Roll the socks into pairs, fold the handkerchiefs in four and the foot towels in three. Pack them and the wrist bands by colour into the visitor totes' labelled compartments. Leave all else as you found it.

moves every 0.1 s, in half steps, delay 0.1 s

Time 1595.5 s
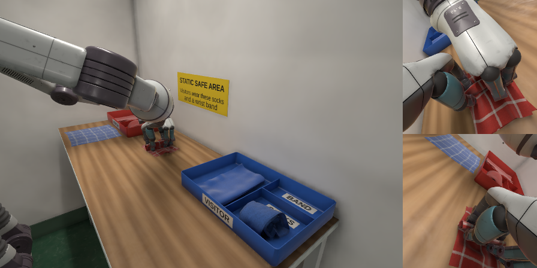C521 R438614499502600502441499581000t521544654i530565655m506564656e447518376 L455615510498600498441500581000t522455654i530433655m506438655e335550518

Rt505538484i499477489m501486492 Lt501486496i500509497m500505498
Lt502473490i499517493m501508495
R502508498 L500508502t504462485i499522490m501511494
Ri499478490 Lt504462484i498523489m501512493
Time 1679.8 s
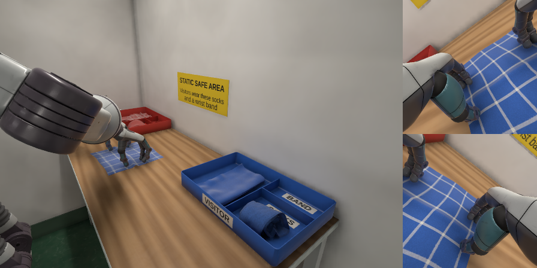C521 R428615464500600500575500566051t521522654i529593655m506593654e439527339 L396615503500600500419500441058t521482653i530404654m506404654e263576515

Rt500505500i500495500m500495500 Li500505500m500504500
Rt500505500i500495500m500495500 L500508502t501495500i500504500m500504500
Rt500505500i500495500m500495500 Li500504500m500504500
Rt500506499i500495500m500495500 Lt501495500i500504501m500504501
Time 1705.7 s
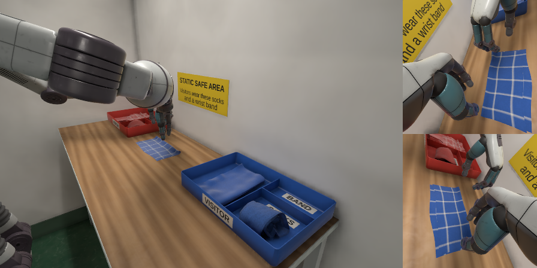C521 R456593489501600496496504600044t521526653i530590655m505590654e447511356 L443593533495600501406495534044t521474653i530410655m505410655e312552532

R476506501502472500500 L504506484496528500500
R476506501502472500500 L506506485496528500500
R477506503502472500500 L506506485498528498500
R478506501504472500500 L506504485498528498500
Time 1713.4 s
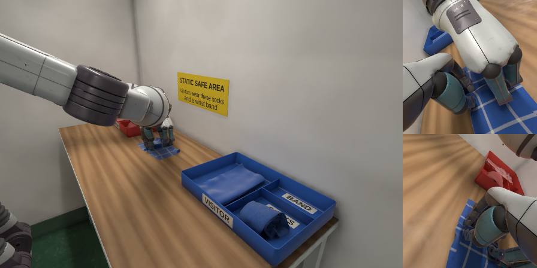C521 R436614501502600503441499581016t521541652i530576654m506579655e441528374 L453615513498600497441501581017t522460652i530423654m506422654e333551518

R502506498t500483501i500516500m500510500 Lt500517501i500485500m500485501
R502510498t500486500i500510500 Lt499514500i500490499m500489500
R502512498t501489500m500501500 Lt499513500
R502512500 Lt499512500i500499500m500494501
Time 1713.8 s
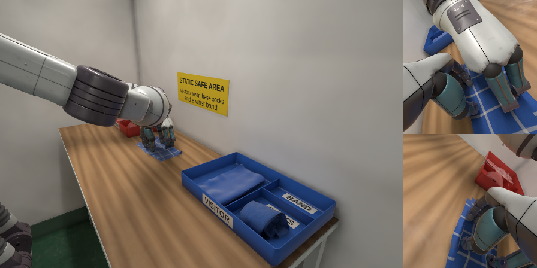C521 R436614501503600503441499581045t521526652i530591654m506592655e441528374 L453615513498600497441501581047t522473652i530405654m506407654e333551518

Rt501492501i500503501 Lt499509501i500499501m500494501
R502508498 L500508504t500496501i500502501m500499501
R502508498t500502501i500500501m500499500 Lt501486499i500507499m500503500
Rt500507500i500498500m500498500 Lt502477496i500513498m500507499
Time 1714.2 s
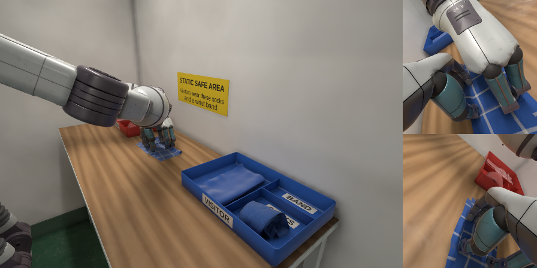C521 R436614501502600503441499581048t521522653i530590654m506592654e441528374 L453615513498600497441501581049t521474653i530405655m506405654e333551518

R502508498t501510499i500496499m500497499 L500506502t501479496i500512498m500508499
R500506500 Lt500491498i500506499
R500506500t500504500i500498500m500498500 L500504502t499502501i500501500
Rt500500501i500500501 L500506500t499506502i500498501m500501501
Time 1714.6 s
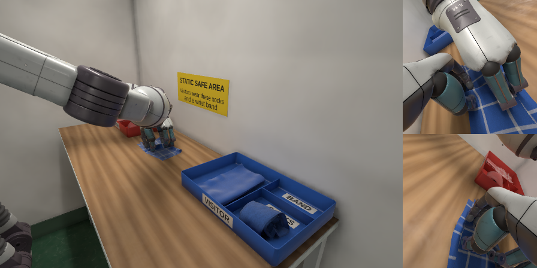C521 R436615501502600503441499581037t522531652i530587654m506589653e441528374 L453615513498600497441501581018t523454649i530417653m506414652e333552518

Rt500498501 Lt499507502i500497501
Rm500499500 Lt500506502
Rt500499500m500498500 Li500498501m500500501
R500508500 L498508500t500504501
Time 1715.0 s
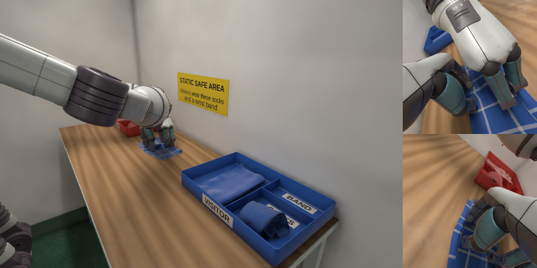C521 R436614501502600503441499581036t522530653i530587654m506587654e441528374 L453615513498600497441501581026t522461652i530414654m506415653e333552518

hold
Lt500503501i500499500
Lt500503501
Lm500499501
hold
Lt500503501i500499500
hold
Rt500499500 L500510502t500503501
R502502500
R500500500
R500500500502500498500
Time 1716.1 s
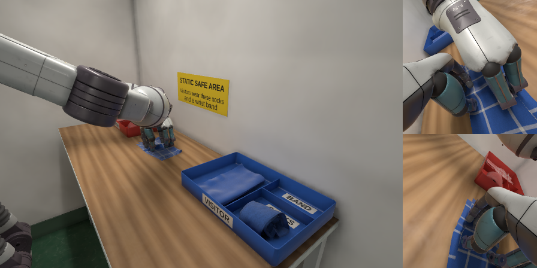C521 R436614501502600503441499581036t522530653i530587654m506586654e441528374 L453615513498600497441501581028t522462652i530412654m506415654e333552518

R498494498502500496500
R498488496502500496500
R498486496502500496500t500497500i500503500m500504500
R497490496504500497500t500495500i500505500m500506500
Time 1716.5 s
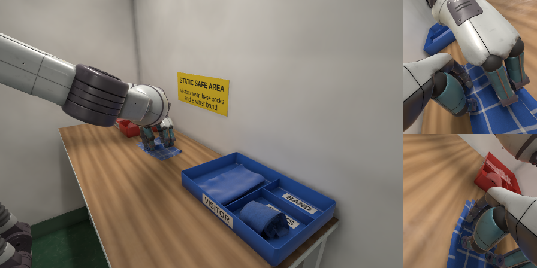C521 R436612500505600505441499581038t522529653i530588655m506587654e442526371 L453615513498600497441501581029t522462652i530412654m506415654e333551518

R497494494504500497500
R497498490505498495500
R497500488505498495500
R495502489507500495500
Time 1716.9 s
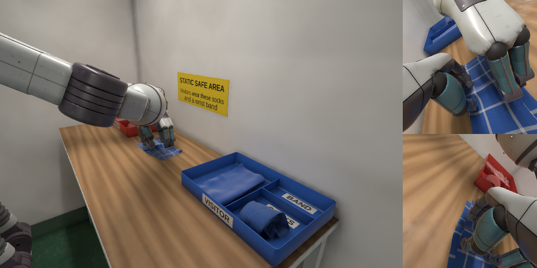C521 R435611498509599509441498580047t522525653i530592655m506592654e442526367 L453615513498600497441501581029t522462652i530412654m506415654e333551518

R497500490506500497500
R495500487504500497500
R497502490505500495500
R495504489505500495500
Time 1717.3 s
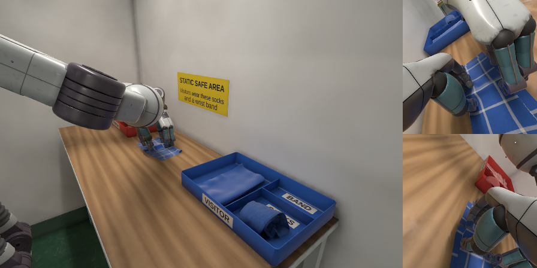C521 R435610496513598513441497580047t522525653i530592655m506592654e442526363 L453615513498600497441501581029t522462652i530412654m506415654e333551518

R497506490504500497500
R497508494
R500514496502500498500
R502516498
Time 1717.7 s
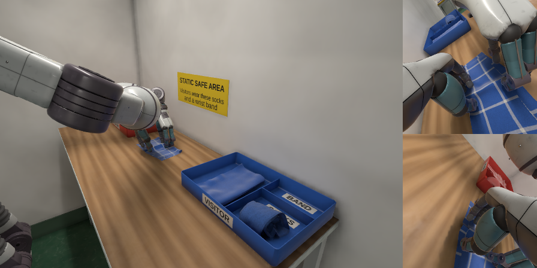C521 R434612494515598515441497580047t522525653i530592655m506592654e442526360 L453615513498600497441501581029t522462652i530412654m506415654e333551518

R502514500
R500510500
R500508500
hold
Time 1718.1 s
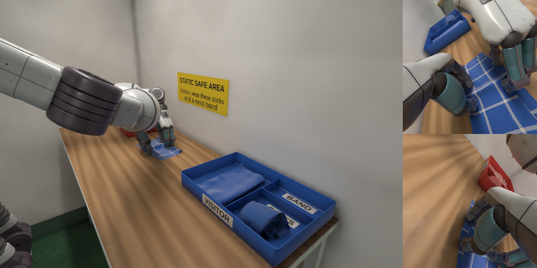C521 R434614494515598515441497580047t522525653i530592655m506592654e441528360 L453615513498600497441501581029t522462652i530412654m506415654e333551518

hold
Rt500499501
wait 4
R502504502498500500500
R502506502t500499500
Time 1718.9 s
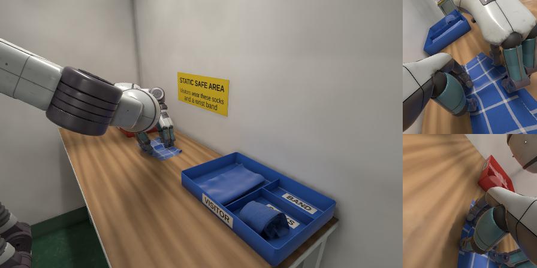C521 R434614494515598515441497580047t521525654i530592655m506592654e441527360 L453615513498600497441501581029t522462652i530412654m506415654e333551518

hold
R502506500500500500500
hold
R502506502
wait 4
R500506504t500499499
R499506506i501500500
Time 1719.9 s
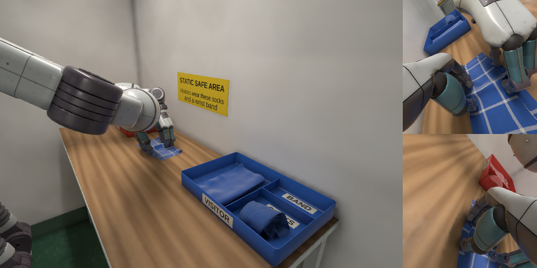C521 R434614494516598514441498581047t521524653i530592654m506592654e441527361 L453615513498600497441501581029t521462652i530412654m506415654e333551518

R497506508
R497506510t500499500
R495506509t500503500i500500501
R495506509t501507500i500498500m500499500
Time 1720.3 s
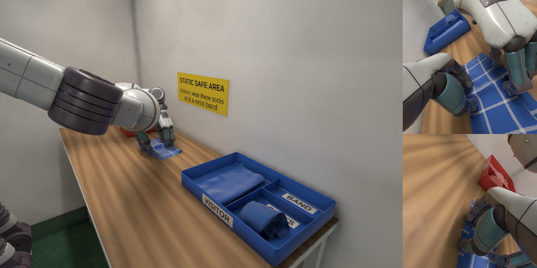C521 R433614496515598514441498580048t521522653i530589654m506592654e441528362 L453615513498600497441501581029t522462652i530412654m506415654e333551518

R495506507t501510500i500497500m500497500
R497506508t501507500
R497506508t501503500
R497506508m500498500
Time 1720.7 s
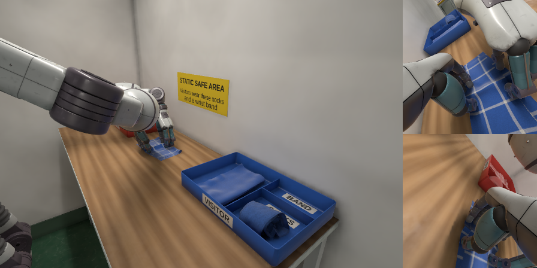C521 R432614497516598514441498580036t521530653i530584654m506589654e441528363 L453615513498600497441501581029t522462652i530412654m506415654e333551518

R497506506
Rt501500500
hold
Ri500502501
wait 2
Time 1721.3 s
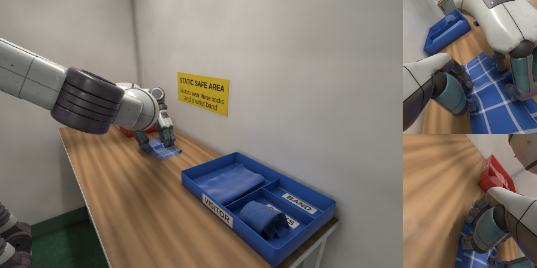C521 R432614498516598514441498580036t521529653i530583654m506588654e441528364 L453615513498600497441501581029t522462652i530412654m506415654e333551518

R502502500t500501500m500499500 L500504502
R500500500t501505500i500499500m500498500
R500496500t501506499
R500492498m500498500
R501490494t500496501i500504501m500501501
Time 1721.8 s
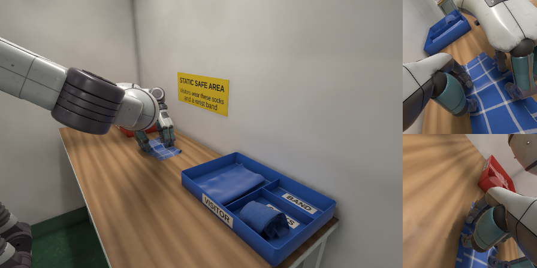C521 R432613497516598514441498580029t522534652i530582654m506586654e441528363 L453615513498600497441501581030t522464653i530412654m506415654e333552518

R501494490
R501500488
Ri500501500
hold
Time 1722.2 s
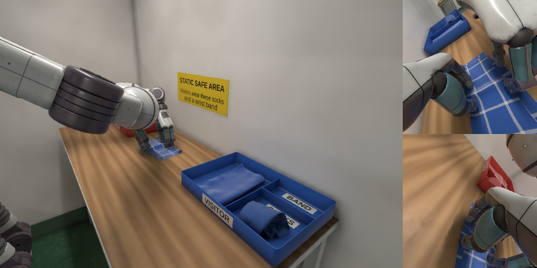C521 R432612495516598514441498581037t522529653i530586655m506587655e441527361 L453615513498600497441501581031t521464653i530412654m506414654e333551518

R500502502
R502498500500500500500 L500500500
R502498500
R502502500
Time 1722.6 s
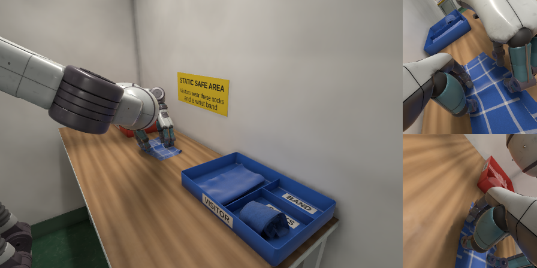C521 R432612496516598514441498581037t522529654i530587655m506587655e442527361 L453615513498600497441501581031t521465653i530412654m506414654e333551518

R500506502 Lt500504500i500503500m500501500
Lt500508500i500499500m500497500
R500506500 Lt500510500i500495500m500494500
R500508500
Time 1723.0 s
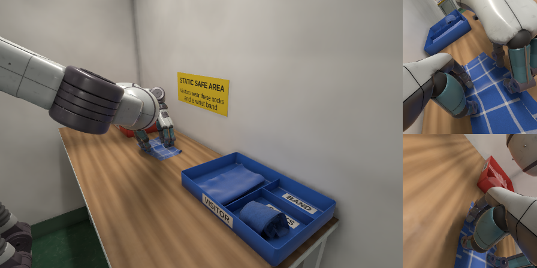C521 R433612496516598514441498580037t522529654i530587655m506587655e441527361 L453615513498600497441501581041t521472653i530411654m506411654e333551518

R500508500
R500506500
hold
hold
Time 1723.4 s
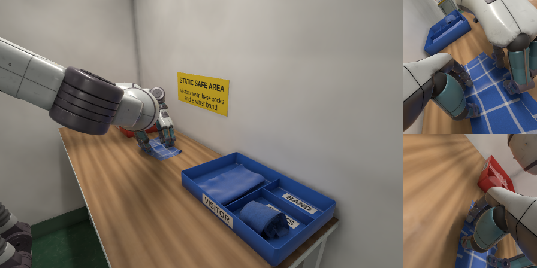C521 R433613496516598514441498581037t522529654i530587655m506587655e441528362 L453615513498600497441501581047t521476653i530408654m506408654e333551518

hold
R498498496t500499500i500502500m500501500 L502496502
R497498494t500496500i500505500m500504500
R497498492i500504500
R495504491 L498504498
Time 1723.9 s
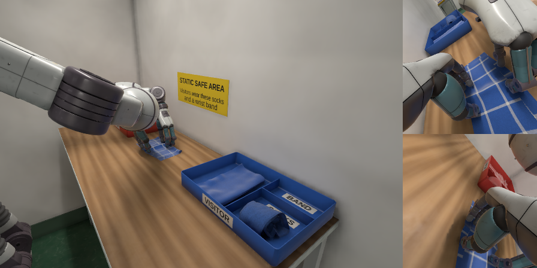C521 R432613495516598514441498581044t521526654i530591655m506590655e441527360 L453614514498600497441501581047t521476653i530408654m506408654e334551519

R495506493
R497506496
hold
hold
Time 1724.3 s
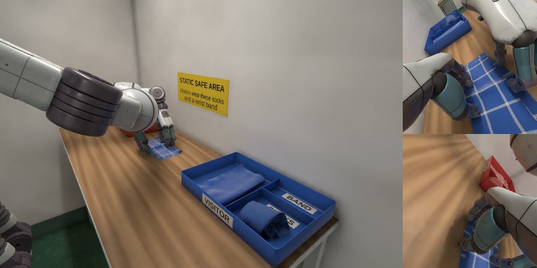C521 R432614494516598514441498581045t521525654i530591655m506591655e441528360 L453614513498600497441501581047t521476653i530408654m506408654e334551518

hold
L500498500500500498500
R500502500
R500504500 L500500502
R500506500 L502504500
R500506500 L502506500
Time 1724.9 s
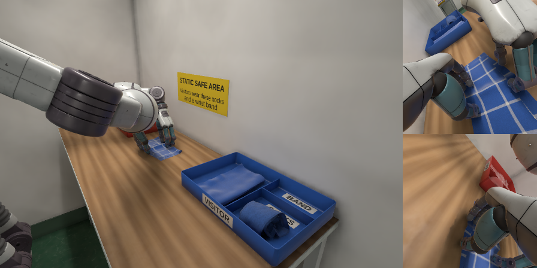C521 R432614494516598514441498581045t521525654i530591655m506591655e441528360 L453614514499600497441501581047t521476653i530408654m506408654e333551519

R500506500 L500506498
L500506500
L500506500
Rt500499500 L500506502
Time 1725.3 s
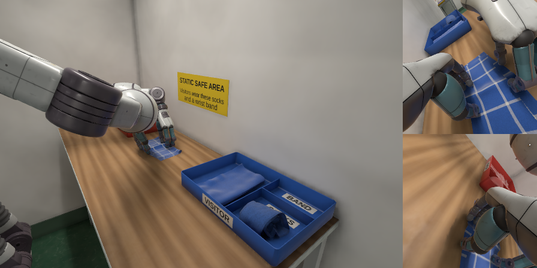C521 R432614494516598514441498581045t521525653i530591655m506591655e441528360 L453615513499600497441501581047t521476653i530408654m506408654e333551518

hold
Ri500501500
hold
L502506502500500500500
Rt500499500
R500504504 L500504502
R497504506 Lt500501500
R497504508t501500500
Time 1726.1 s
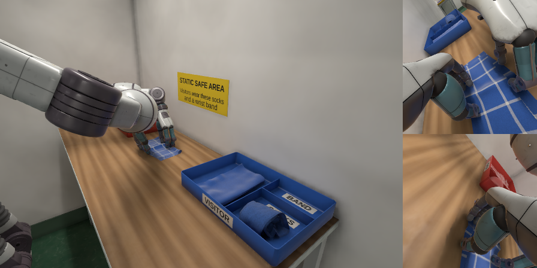C521 R431614494516598514441498581046t521524653i530590654m506591655e441528360 L453615513499600498441501581047t521475653i530408654m506408654e333551518

R497502510 Lm499499500
R495502509i500502500 Lt500501501
R495502509t501502499
R495502509
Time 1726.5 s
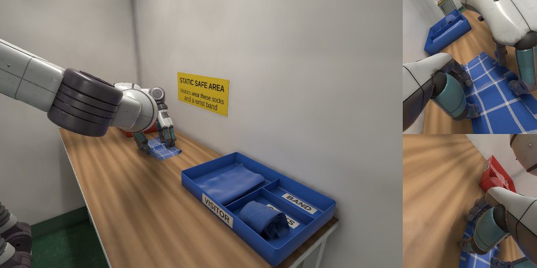C521 R430614496516598514441498581047t521523653i530591654m506591655e441529362 L453615513499600498441501581047t522475653i530408654m505408654e333551518

R497502510 L500504500m501500500
R497502508
R497502508t500500501 Lt500502500
L500504502
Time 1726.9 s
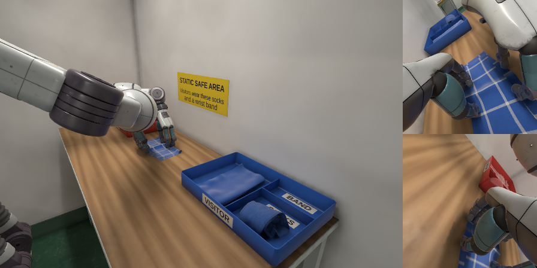C521 R430614497516598514441498580045t522525652i530591654m506591655e441529363 L453615513499600498441501581048t522476654i530408654m506408654e333551518

R500504502
Ri500499500
Rt499500500
hold
hold
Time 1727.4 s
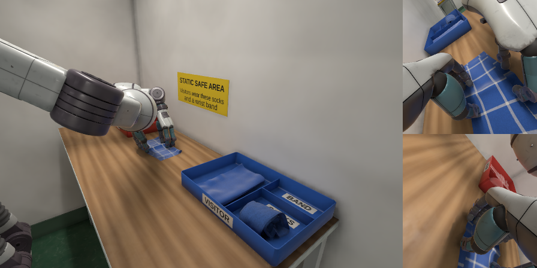C521 R429614498516598514441498581046t521525653i530591654m506591655e441529363 L453615513499600498441501581048t521476654i530408654m506408654e334551518

R502498500500500500500
R502494500
R506490503 Lt499501499
R508488501
R514490500
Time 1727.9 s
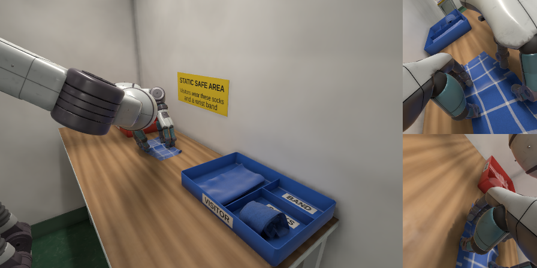C521 R430612498516598514441498581046t521525653i530591654m506591655e441528363 L453615514499600498441501581048t521476653i530408654m506408654e333551518

R518494498498500500500
R520498498
R522498501 Lm499501500
R520500500 Lt500499501
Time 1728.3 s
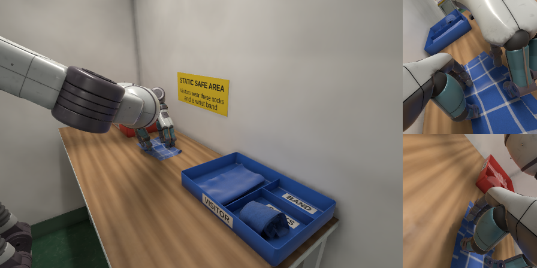C521 R434611498516598513441499581046t521525653i530591654m506591655e441527363 L453615514499600498441501581049t521477653i530408654m506408654e333551518

R516502500
R510508499 Lm500500501
R504512498
R502512500 Lm501500500
